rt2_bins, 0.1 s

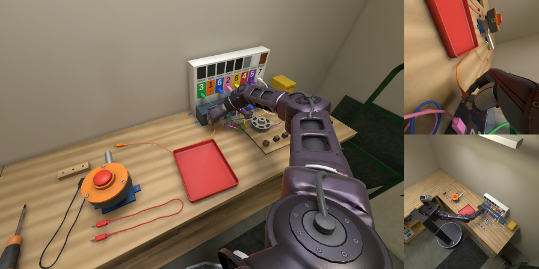R 539 -425 43, 49 -7 -87, 14 99 0, 2, tips 16 29 104, 16 49 105, 5 38 53, -8 36 47, -18 36 42. Base. Head -37 46. Camera 114 -51 546, 56 -42 -72, -60 -80 0

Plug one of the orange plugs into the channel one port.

0 128 128 128 128 128 128 255 128 128 128 128 128 128 128 128 128 128 128 128 128 128 128 128 128 128 128 128
